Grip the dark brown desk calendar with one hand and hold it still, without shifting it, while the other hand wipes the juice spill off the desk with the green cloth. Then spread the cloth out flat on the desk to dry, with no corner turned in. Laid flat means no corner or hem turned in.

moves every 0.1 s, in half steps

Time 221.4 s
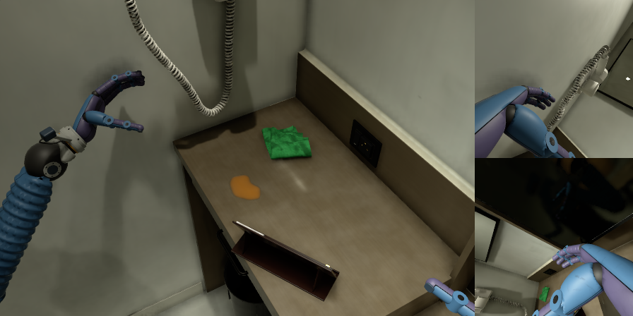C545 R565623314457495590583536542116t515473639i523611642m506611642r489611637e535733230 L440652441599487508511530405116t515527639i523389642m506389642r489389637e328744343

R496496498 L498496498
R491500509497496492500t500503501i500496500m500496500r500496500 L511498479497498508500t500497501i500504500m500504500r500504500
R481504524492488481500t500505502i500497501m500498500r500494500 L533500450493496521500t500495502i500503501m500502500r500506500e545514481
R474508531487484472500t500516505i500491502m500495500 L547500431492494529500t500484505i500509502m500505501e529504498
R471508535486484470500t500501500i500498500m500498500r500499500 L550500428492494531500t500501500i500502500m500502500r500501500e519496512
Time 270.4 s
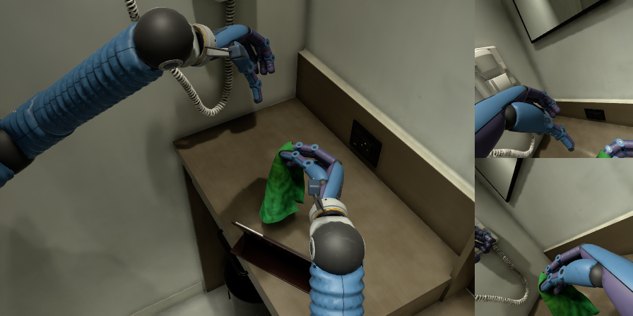C545 R520660404437510577577502563000t515535644i524547643m506547643r490542637e525741261 L507625417547588509470526408051t515492644i523425642m506426642r489425638e374655411

hold
hold
Le511518493
Le531548480
Le551570466
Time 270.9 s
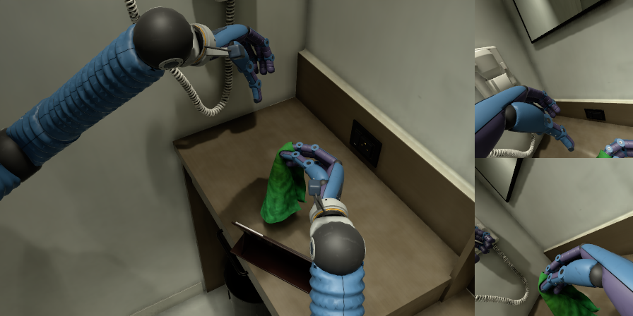C545 R520660404437510577577502563000t515535644i524547643m506547643r490542637e525741261 L507625417548588508469525408051t515492644i523425642m506426642r489425638e377660409

Le560576457
Le560572453
Le561568449
Le563562446
Le564558444
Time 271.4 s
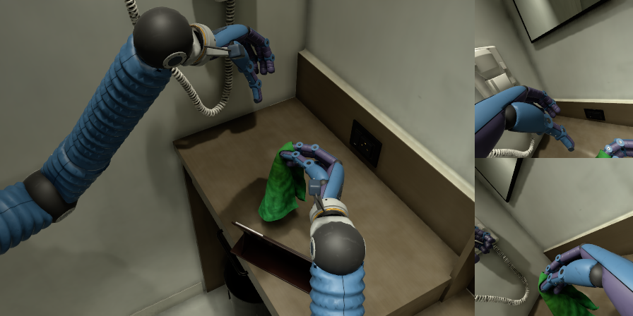C545 R520660404437510577577502563000t515535644i524547643m506547643r490542637e525741261 L507624417548588508469525408051t515492644i523425642m506426642r489425638e393678397

Le564552442
Le566548438
Le567542434
L498496498e567538432
Le565530432
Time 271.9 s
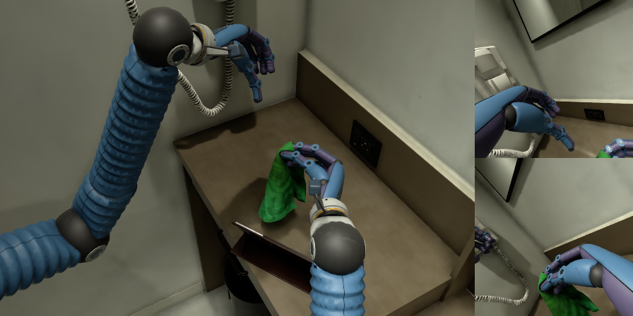C545 R520660404437510577577502563000t515535644i524547643m506547643r490542637e525741261 L507625417548588508469525408051t515492644i523425642m506426642r489425638e411690380

Le545520451
hold
hold
hold
R497484496493498489500 L479494503500500498500e478500517
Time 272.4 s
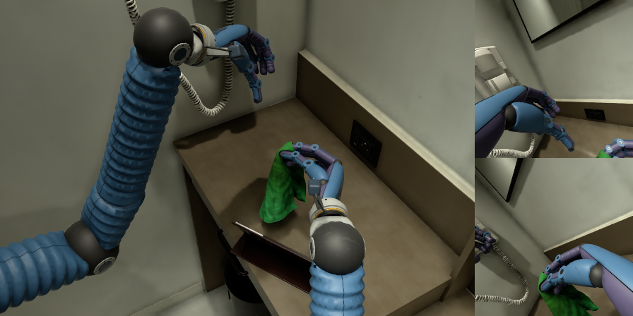C545 R520660404437511577577502563000t515535644i524547643m506547643r490542637e525741262 L506625417548588509469526408051t515492644i523425642m506426642r489425638e417692374

R495472493485496478500 L463494509499502496500t500499500e453502536
R491462495481496473500 L452504512497506494500i500501500m500501500e436510540
R486462498479496471500 L451522508493508493500t500499500r500501500e427524533
R486460500480496469500 L451538504493508491500t500496501i500502500m500501500e412534529
R486460500480496469500 L451552502491510489500t500499500i500501500m500501500r500502500e397540529
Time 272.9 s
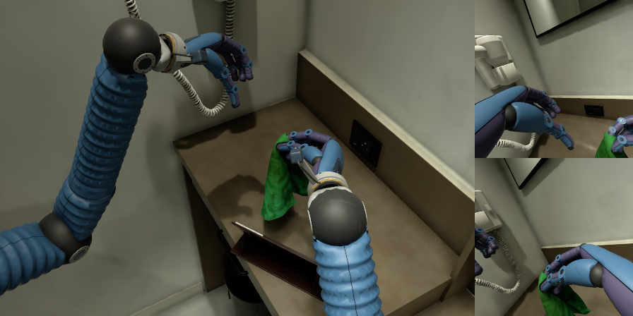C545 R518653404441539570575494566000t514535644i524547643m506547643r490542637e544727268 L495630419553585503466524409047t515489644i523427642m506427642r489426638e399696384

R486462500480496469500 L449560502491510489500t500497501i500501500r500501500e386542526
R486464500479496471500 L449560502491510489500t500493501i500504500m500502500r500501500e382538523
R484460500479496471500 L450558500491510489500t500499500i500501500m500500501e379532519
R482464500478496469500 L452562500489512489500t500496500i500503500m500502500r500501500e375528514
R484462502478496469500 L451560502489512489500t500504499i500499500m500501500e371520512
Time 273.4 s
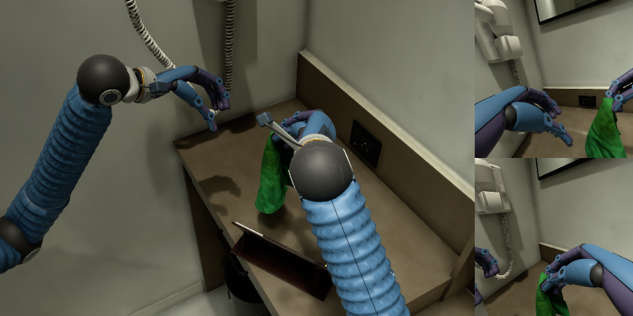C545 R515646403454567558570487570000t514535644i524547643m506547643r490542637e561707281 L483647419561579491460521411040t515485645i523430642m506428642r490428638e367706390

R484462502479496471500 L449560502491510489500t500502499i500501500r500501500e388530494
R482464502479496471500 L449560502491510489500i500499500m500501500r500501500e415546471
R484464500479496471500 L452562500489510489500i500501500r500502500e433556457
R484464500479496471500 L454560500489510489500m500501500
R482466502481496471500 L456558500491510491500m500501500
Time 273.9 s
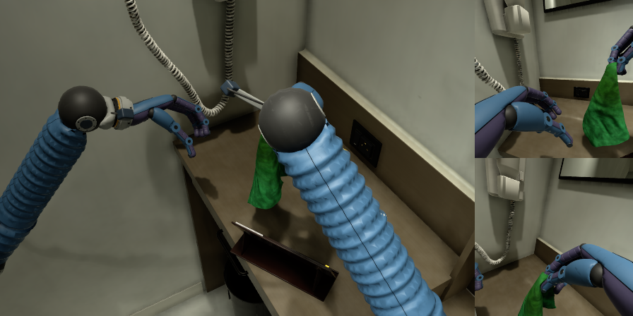C545 R512638403472586542563483576000t514535644i524547643m506547643r490542637e568686296 L471664419567571479454518413041t515486644i523430642m506430642r490430638e343717383

R488476500488498482500 L470534500495506493500
R494488499495500493500 Lt500501500
hold
hold
hold
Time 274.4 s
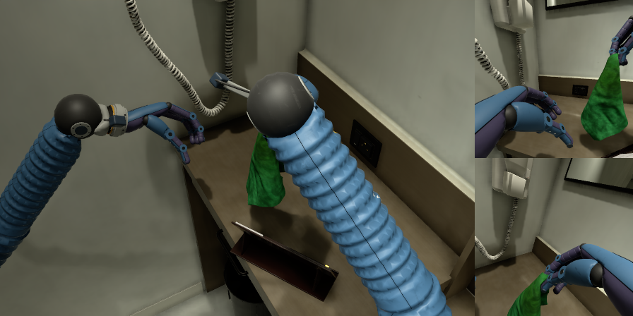C545 R512637403477589539562483576000t514535644i524547643m506547643r490542637e569681301 L469667419568570477453517414041t515487644i523431642m506430642r490430638e338720379

hold
R494496499 L496498499
L498498500
L498498500
hold
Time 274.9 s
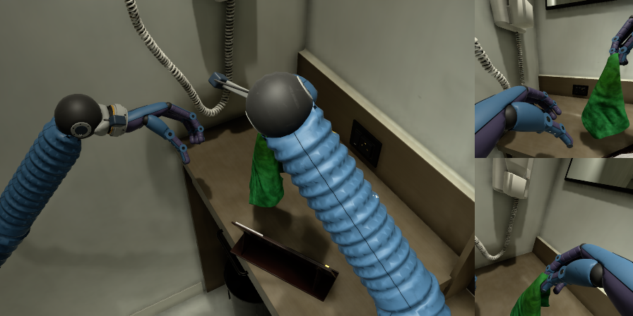C545 R511637403477589539562483576000t514535644i524547643m506547643r490542637e569681302 L469667419568570477453517414042t515487644i523431642m506430642r490430638e338720379

hold
hold
hold
hold
hold
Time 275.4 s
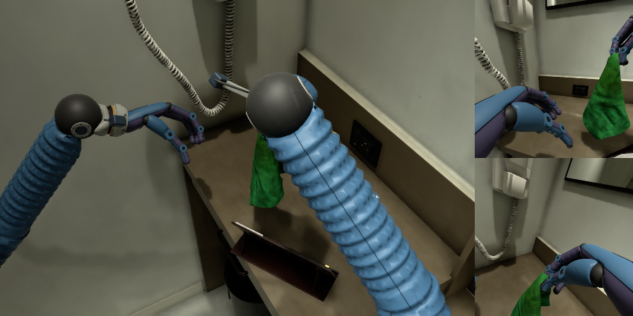C545 R511637403477589539562483576000t514535644i524547643m506547643r490542637e569681301 L469667419568570477453517414042t515487644i523431642m506430642r490430638e338720379

hold
hold
hold
hold
hold
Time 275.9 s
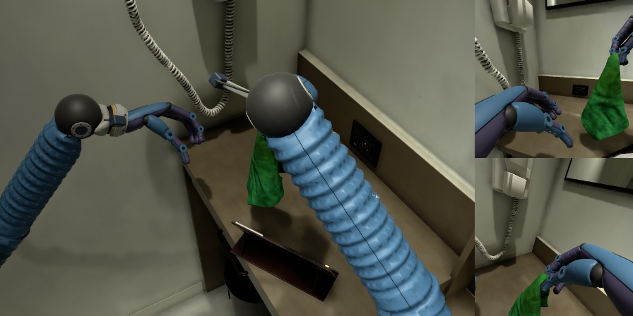C545 R511637403477589539562483576000t514535644i524547643m506547643r490542637e569681301 L469667419568570477453517414042t515487644i523431642m506430642r490430638e338720379

hold
hold
hold
hold
hold
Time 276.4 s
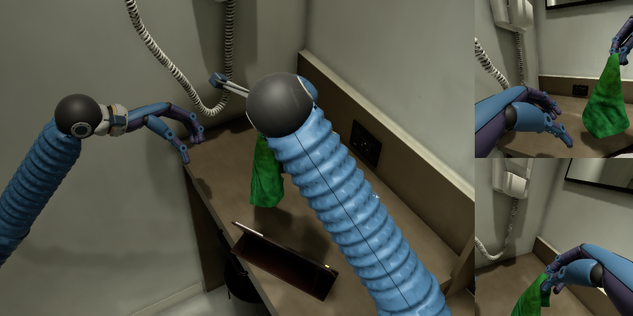C545 R511637403477589539562483576000t514535644i524547643m506547643r490542637e569681301 L469667419568570477453517414042t515487644i523431642m506430642r490430638e338720379

hold
hold
hold
hold
hold
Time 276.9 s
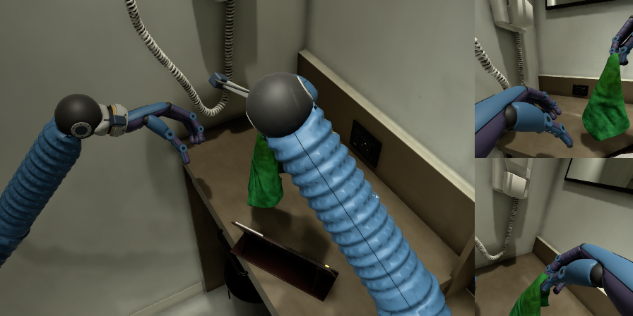C545 R511637403477589539562483576000t514535644i524547643m506547643r490542637e569681301 L469667419568570477453517414042t515487644i523431642m506430642r490430638e338720379

hold
hold
hold
hold
hold
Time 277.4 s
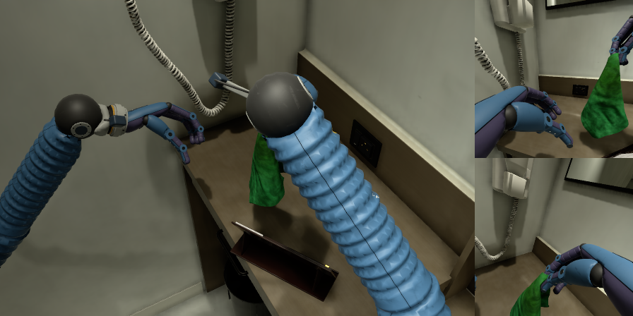C545 R511637403477589539562483576000t514535644i524547643m506547643r490542637e569681301 L469667419568570477453517414042t515487644i523431642m506430642r490430638e338720379

hold
hold
hold
hold
hold
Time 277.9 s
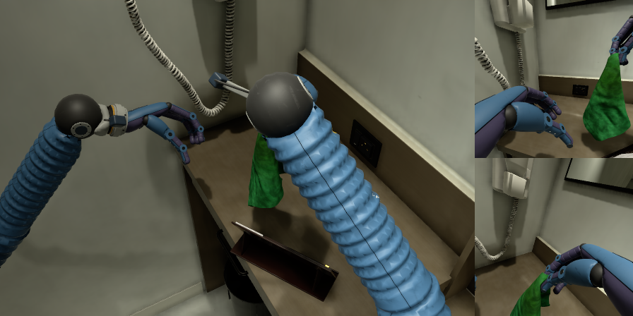C545 R511637403477589539562483576000t514535644i524547643m506547643r490542637e569681301 L469667419568570477453517414042t515487644i523431642m506430642r490430638e338720379

hold
hold
hold
hold
hold
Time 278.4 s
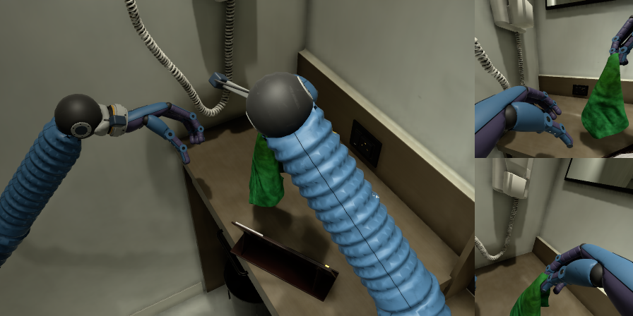C545 R511637403477589539562483576000t514535644i524547643m506547643r490542637e569681301 L469667419568570477453517414042t515487644i523431642m506430642r490430638e338720379

hold
hold
hold
hold
hold
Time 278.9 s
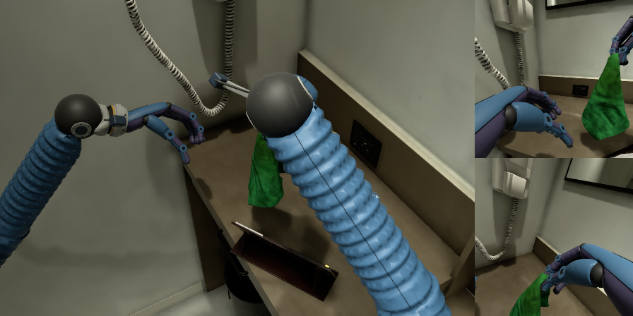C545 R511637403477589539562483576000t514535644i524547643m506547643r490542637e569681301 L469667419568570477453517414042t515487644i523431642m506430642r490430638e338720379

hold
hold
hold
hold
hold
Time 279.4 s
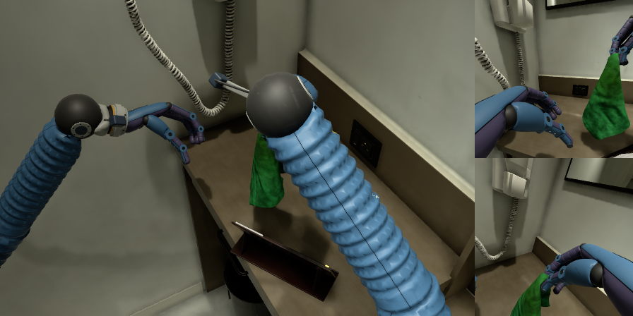C545 R511637403477589539562483576000t514535644i524547643m506547643r490542637e569681301 L469667419568570477453517414042t515487644i523431642m506430642r490430638e338720379

hold
hold
hold
hold
hold
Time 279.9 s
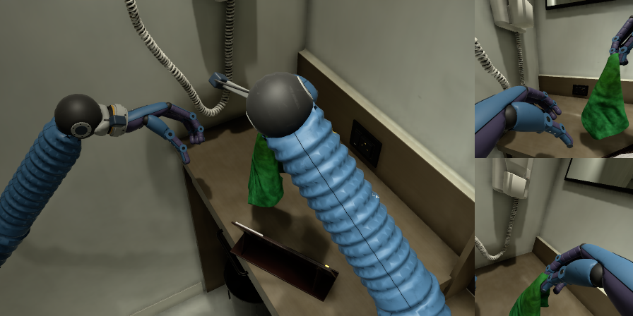C545 R511637403477589539562483576000t514535644i524547643m506547643r490542637e569681301 L469667419568570477453517414042t515487644i523431642m506430642r490430638e338720379

hold
hold
hold
hold
hold
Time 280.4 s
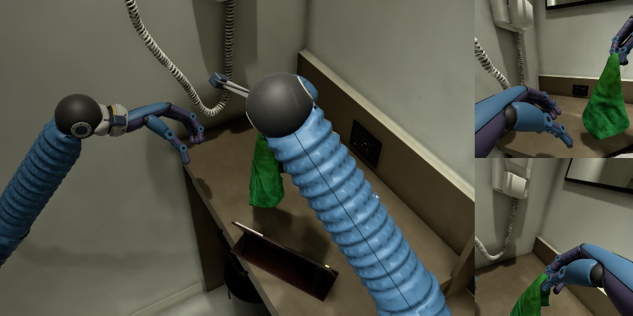C545 R511637403477589539562483576000t514535644i524547643m506547643r490542637e569681301 L469667419568570477453517414042t515487644i523431642m506430642r490430638e338720379

hold
hold
hold
hold
hold
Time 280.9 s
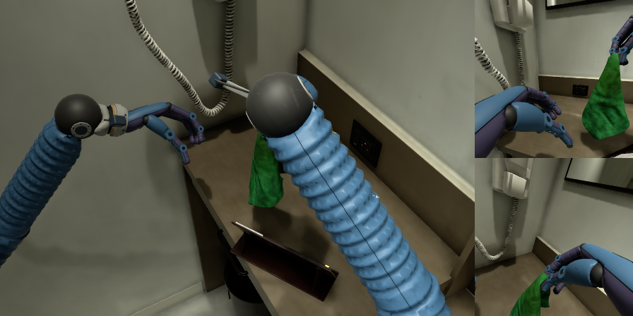C545 R511637403477589539562483576000t514535644i524547643m506547643r490542637e569681301 L469667419568570477453517414042t515487644i523431642m506430642r490430638e338720379

hold
hold
hold
hold
hold
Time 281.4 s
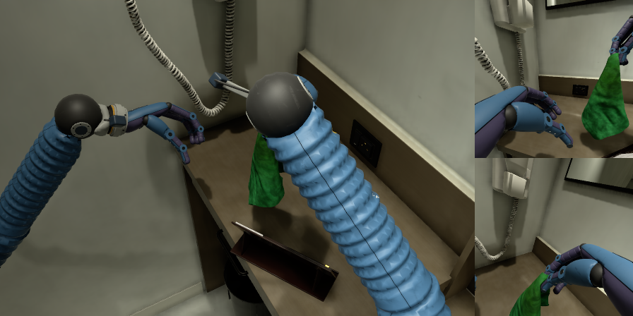C545 R511637403477589539562483576000t514535644i524547643m506547643r490542637e569681301 L469667419568570477453517414042t515487644i523431642m506430642r490430638e338720379

hold
hold
R496496499500496498500
R494494501503486494500
R494492501505474489500
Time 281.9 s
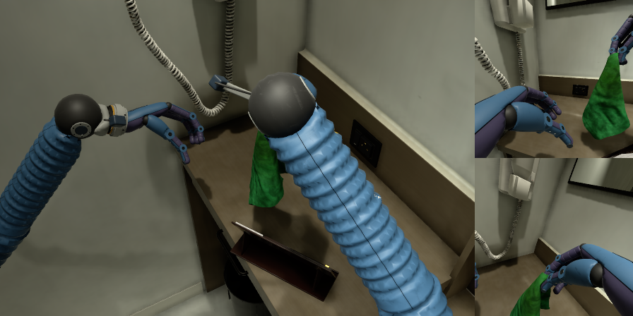C545 R511637404477589538556480580000t514535644i524547643m506547643r490542637e569681301 L469667419568570477453517414042t515487644i523431642m506430642r490430638e338720379

R492492501506468485500
R492492501508468485500
R492492503508468485500
R492492503508468485500
R492492503506466485500
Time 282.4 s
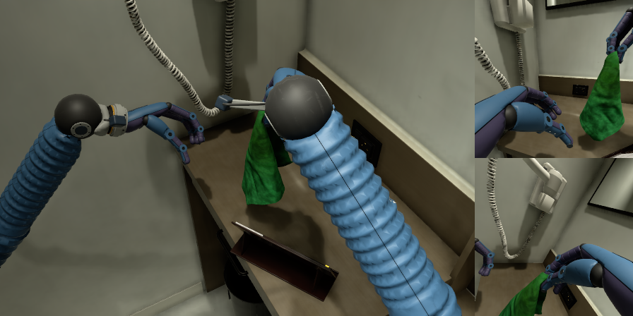C545 R510636405479590537526468591000t514535644i525547643m506547643r490542637e572680296 L469667419568570477453517414042t515487644i523431642m506430642r490430638e338720379

R492494501506466485500
R494492501508468485500
R492492503508468485500
R492492503508468485500
R492494503506468487500
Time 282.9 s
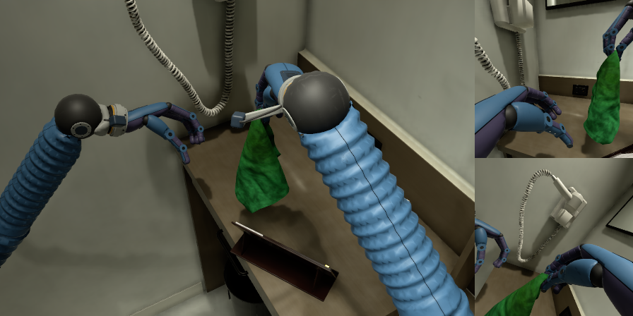C545 R508635406481591537493461592000t515535644i525547643m506547643r490542637e574679293 L469667419568570477453517414042t515487644i523431642m506430642r490430638e338720379

R492494501506468487500
R492492501508466485500
R494492503508466485500
R492492503506468485500
R492492501506468485500
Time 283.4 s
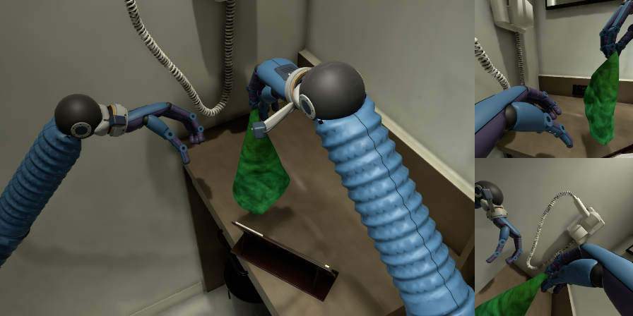C545 R507634407483591537460459582000t515535644i525547643m506547643r490542637e574678293 L469667419568570477453517414042t515487644i523431642m506430642r490430638e338721379

R492492501506468485500
R492492503506468485500
R492492503506468485500
R492492503506466485500
R492492501506466485500
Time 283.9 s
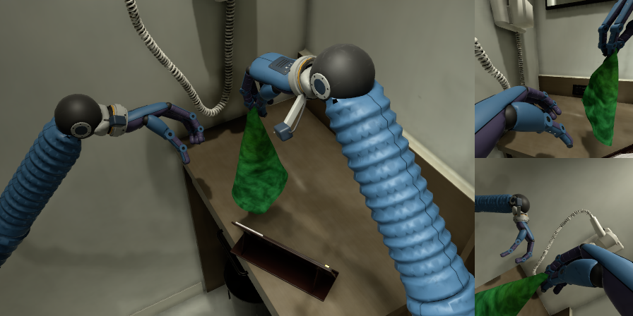C545 R506633408485592537432463563000t515535644i525547643m506547643r490542637e574676297 L469667419568570477453517414042t515487644i523431642m506430642r490430638e338721379

R490494501506468485500
R492494501508468487500
R492492501506468485500
R492492503506468485500
R492492503506468485500
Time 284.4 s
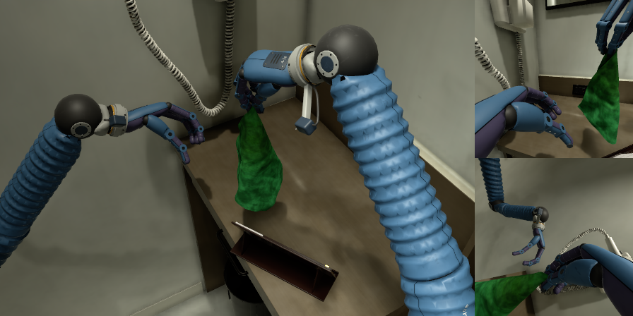C545 R504632409486591539412470537000t515535644i525547643m506547643r490542637e572674303 L469667419568570477453517414042t515487644i523431642m506430642r490430638e338720379

R492494501506468485500
R492492501506468485500
R492492503506468485500
R492492503506468485500
R492492501506468485500
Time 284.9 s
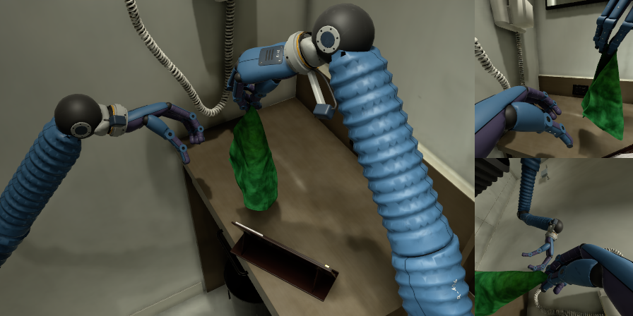C545 R503631409487591540402482508000t515535644i525547643m506547642r490542637e569671310 L469667419568570477453517414042t515487644i523431642m506430642r490430638e338720379

R492494501506468483500
R492492501506470485500
R494494501503480490500
hold
hold
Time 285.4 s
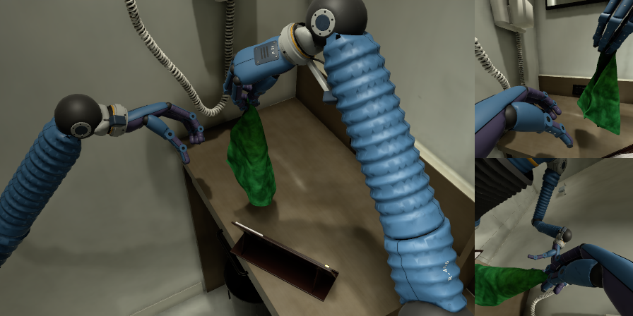C545 R502631410488590541401491489000t515535644i525547643m506547642r490542637e567668316 L469667419568570477453517414042t515487644i523431642m506430642r490430638e338720379

hold
hold
hold
hold
hold
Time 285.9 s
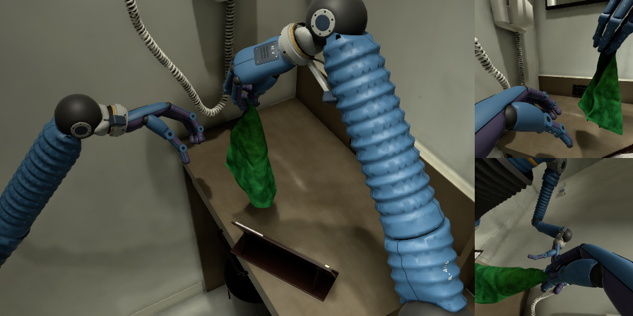C545 R502631410488590541401491490000t515535644i525547643m506547642r490542637e567668316 L469667419568570477453517414042t515487644i523431642m506430642r490430638e338720379

hold
hold
hold
hold
hold
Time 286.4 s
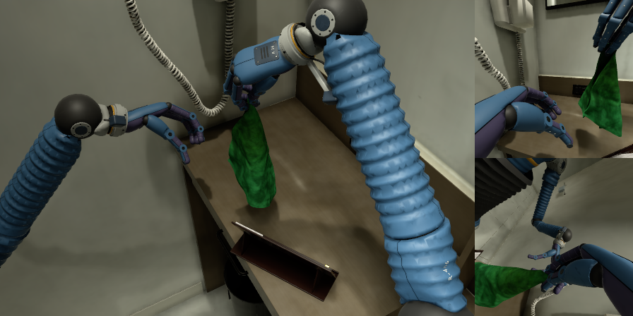C545 R502631410488590541401491490000t515535644i525547643m506547642r490542637e567668316 L469667419568570477453517414042t515487644i523431642m506430642r490430638e338720379

hold
hold
hold
hold
hold
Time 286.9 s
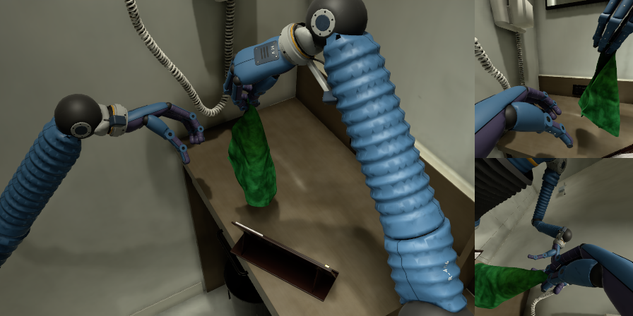C545 R502631410488590541401491490000t515535644i525547643m506547642r490542637e567668316 L469667419568570477453517414042t515487644i523431642m506430642r490430638e338720379

hold
hold
hold
hold
hold
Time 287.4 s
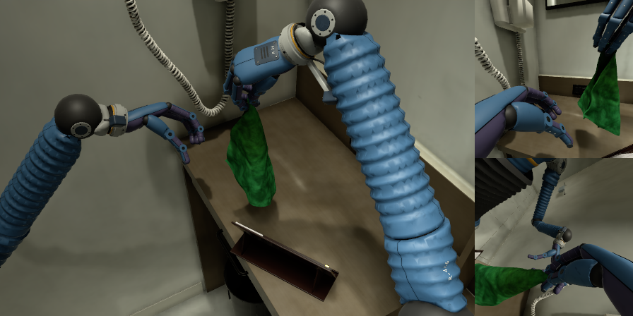C545 R502631410488590541401491490000t515535644i525547643m506547642r490542637e567668316 L469667419568570477453517414042t515487644i523431642m506430642r490430638e338720379

hold
hold
hold
hold
hold
hold
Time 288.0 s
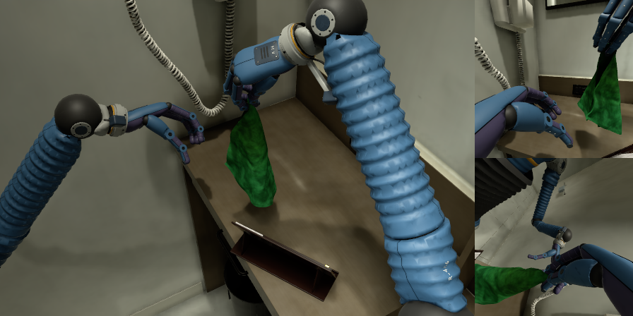C545 R502631410488590541401491490000t515535644i525547643m506547642r490542637e567668316 L469667419568570477453517414042t515487644i523431642m506430642r490430638e338720379

R483486474490496501500 L485500472494512501500
R468476452482490502500 L473502444487524504500
R459470442478488501500 L468502433483530506500
R459470442476488501500 L470504436483530506500
R461474443476488501500 L473504440483530506500
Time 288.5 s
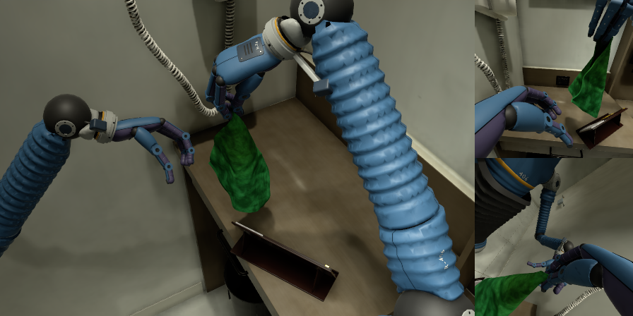C545 R494625397484596524402488483000t515535644i525547643m506547642r490542637e566664319 L462669404558568455435505424042t515487644i523431642m506430642r490430638e334720379

R463480443477488503500e508472501 L477504445483532506500
R465486445477488503500e520464486 L484504452483532506500
R467492445478490501500e511476493 L487502458481530506500
R464500449478490501500e500498502 L492502465481530504500
R464508451477490503500 L496502471483530504500
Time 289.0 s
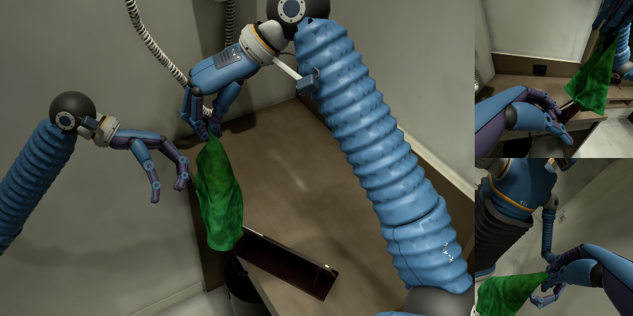C545 R485624381481598502404482476000t515535644i525547643m506547642r490542637e568658318 L458670391539561431417491446042t515487644i523431642m506430642r490430638e334720379

R466516451479490503500 L499502476483530506500
R470522452480490501500 L501502478483530506500
R470526454480490501500 L501502476483530506500
R470530454480490501500 L501502478483530506500
R467532456480490501500 L501502478483530506500
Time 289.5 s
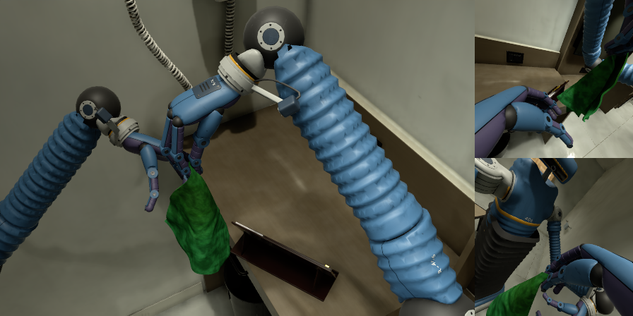C545 R477632368481597483407476472000t515535644i525547643m506546642r490542637e567664317 L458671384514550415406480473042t515487644i523431642m506430642r490430638e341718381

R467532456480490501500 L503502476483530506500
R469532456482490502500 L503504476483528504500
R471530458482492502500 L503502476485526504500e525492507
R479518471 L500500484492518503500e511488509
R491504489496498501500
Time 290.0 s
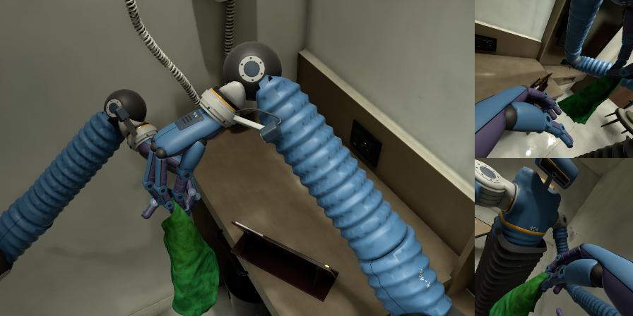C545 R471639358481593468409471469000t515535644i525547643m506546642r490542637e566671315 L458671379493540408403475496042t515487644i523431642m506430642r490430638e348716383

hold
hold
hold
hold
hold
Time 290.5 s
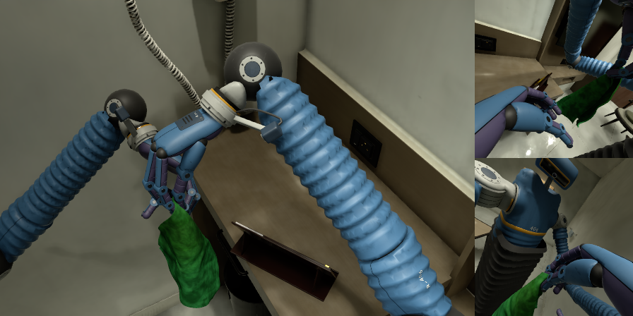C545 R472639358481593468410470469000t515535644i525547643m506546642r490542637e566671315 L458671379493540409403475496042t515487644i523431642m506430642r490430638e348716383

R498498498 L498498498
hold
hold
hold
R498496500
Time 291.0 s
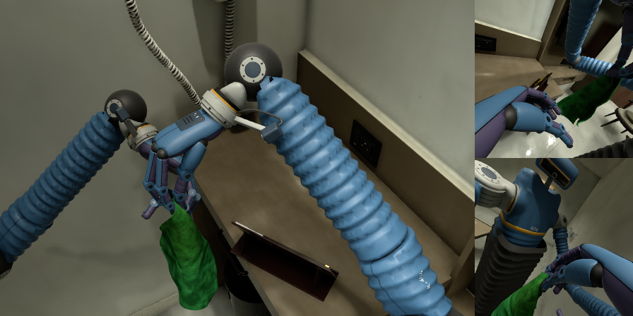C545 R472639358481593468410470469000t515535644i525547643m506546642r490542637e566671314 L458672379493540409403475496042t515487644i523431642m506430642r490430638e348716383

hold
hold
hold
hold
hold
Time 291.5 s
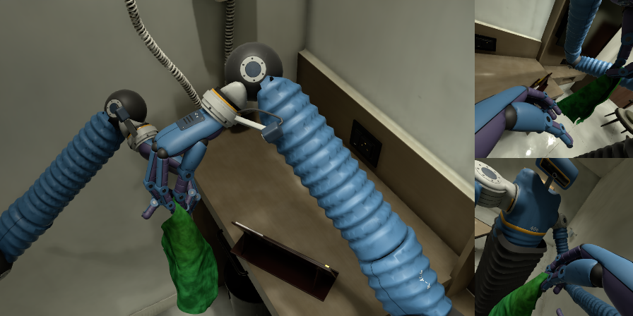C545 R472639358481593468410470469000t515535644i525547643m506546642r490542637e566671315 L458672379493540409403475496042t515487644i523431642m506430642r490430638e348716383

hold
hold
hold
hold
hold
